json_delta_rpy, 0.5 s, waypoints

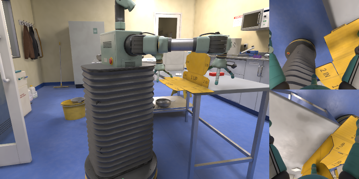R 566 -330 857, 8 14 -99, -90 44 -1, 142, tips 0 -109 127, 95 55 129, -96 54 129. L 479 156 784, 7 -3 -100, 94 -33 8, 142, tips 0 110 126, 96 -55 128, -95 -55 129. Base. Camera -436 -991 1071, 48 84 -25, 87 -49 -1

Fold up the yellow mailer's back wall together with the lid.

{"right": {"position": {"x": -86.3, "y": 21.4, "z": -24.1}, "rotation": {"roll": -6.5, "pitch": 3.6, "yaw": -11.1}, "thumb": {"thumb_x": 0.0, "thumb_y": -0.1, "thumb_z": -0.1}, "index": {"index_x": 0.7, "index_y": 0.3, "index_z": -0.7}, "middle": {"middle_x": -0.3, "middle_y": 1.3, "middle_z": -0.8}}, "left": {"position": {"x": -7.6, "y": 3.1, "z": -14.6}, "rotation": {"roll": 2.3, "pitch": 5.6, "yaw": -0.2}, "thumb": {"thumb_x": 0.0, "thumb_y": -4.5, "thumb_z": 2.2}, "index": {"index_x": 0.9, "index_y": -0.5, "index_z": -1.1}, "middle": {"middle_x": -0.8, "middle_y": 0.1, "middle_z": -0.2}}, "base": {"forward": -0.1, "left": 0.0, "turn_left": 0.0}}
